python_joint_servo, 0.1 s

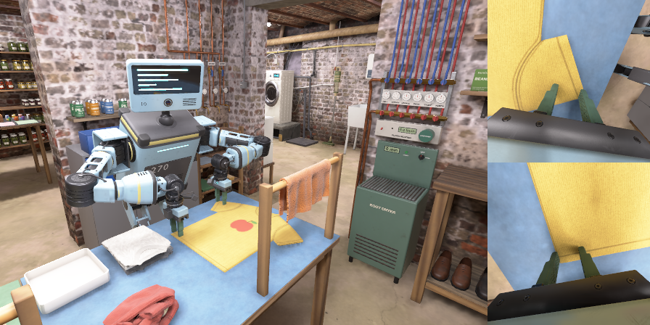R joints 112 42 -95 118 81 -84 -16, 433 -161 838, 0 0 -100, 100 4 0, 38. L joints 108 44 -94 136 76 -88 5, 337 152 836, 0 0 -100, -100 -4 0, 40. Torso joints 385. Base. Camera 1345 -670 1478, -68 66 -32, 70 72 1
right.servo_j([1.954, 0.732, -1.657, 2.058, 1.419, -1.464, -0.275])
right.gripper.move(0.038)
left.servo_j([1.879, 0.763, -1.644, 2.375, 1.332, -1.527, 0.089])
left.gripper.move(0.040)
torso.move(0.385)
base.move(0.000, 0.000, 0.000)

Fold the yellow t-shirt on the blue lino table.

right.servo_j([1.949, 0.732, -1.659, 2.058, 1.413, -1.461, -0.275])
left.servo_j([1.873, 0.762, -1.648, 2.373, 1.322, -1.524, 0.088])
